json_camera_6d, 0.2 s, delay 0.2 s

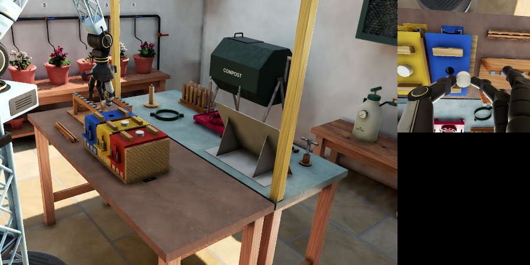R -430 -152 1788, -2 89 45, -62 -37 69, 29, tips 0 -28 175, 30 94 176, 0 24 177, -30 95 176. Base. Camera 832, 7 -92 -40
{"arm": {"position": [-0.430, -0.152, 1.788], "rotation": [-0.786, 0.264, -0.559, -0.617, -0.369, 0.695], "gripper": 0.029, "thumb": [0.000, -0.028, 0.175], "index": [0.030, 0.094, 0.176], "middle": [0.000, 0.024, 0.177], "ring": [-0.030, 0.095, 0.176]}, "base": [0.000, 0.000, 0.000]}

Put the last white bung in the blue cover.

{"arm": {"position": [-0.402, -0.118, 1.772], "rotation": [-0.787, 0.264, -0.558, -0.617, -0.365, 0.697], "gripper": 0.014, "thumb": [0.000, -0.014, 0.170], "index": [0.030, 0.094, 0.176], "middle": [0.000, 0.003, 0.169], "ring": [-0.030, 0.095, 0.176]}, "base": [0.000, 0.000, 0.000]}
